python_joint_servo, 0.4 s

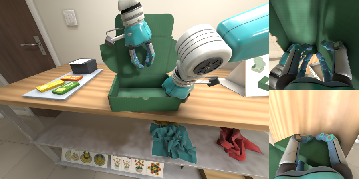R joints 82 30 -95 105 46 -75 -37, 478 -65 25, 53 -2 -85, -66 62 -43, 16, tips 0 -14 122, 15 0 122, 0 15 121, -15 0 121. L joints 99 42 -94 99 89 -54 -43, 500 52 143, 27 -25 -93, 55 83 -6, 36, tips 0 33 123, 16 0 123, 0 -16 123, -16 0 123. Torso joints 480. Base. Head 12 32. Camera 165 19 235, 83 18 -53, 21 -98 0
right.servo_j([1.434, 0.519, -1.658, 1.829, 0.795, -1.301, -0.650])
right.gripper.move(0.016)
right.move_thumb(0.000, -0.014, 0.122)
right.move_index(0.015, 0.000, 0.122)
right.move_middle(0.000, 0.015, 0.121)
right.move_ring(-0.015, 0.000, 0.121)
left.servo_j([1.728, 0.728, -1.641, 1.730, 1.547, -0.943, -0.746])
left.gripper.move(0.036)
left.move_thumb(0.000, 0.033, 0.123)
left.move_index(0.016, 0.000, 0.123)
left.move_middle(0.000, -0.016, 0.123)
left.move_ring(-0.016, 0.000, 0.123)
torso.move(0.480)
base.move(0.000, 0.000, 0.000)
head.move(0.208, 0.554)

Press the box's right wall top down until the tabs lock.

right.servo_j([1.435, 0.521, -1.657, 1.832, 0.794, -1.302, -0.648])
right.gripper.move(0.015)
right.move_thumb(0.000, -0.015, 0.121)
right.move_index(0.012, 0.000, 0.120)
right.move_middle(-0.001, 0.015, 0.121)
right.move_ring(-0.014, 0.000, 0.120)
left.servo_j([1.741, 0.569, -1.650, 1.587, 1.558, -0.937, -0.835])
left.gripper.move(0.017)
left.move_thumb(0.000, 0.018, 0.123)
left.move_index(0.012, 0.000, 0.122)
left.move_middle(0.000, -0.012, 0.122)
left.move_ring(-0.012, 0.000, 0.122)
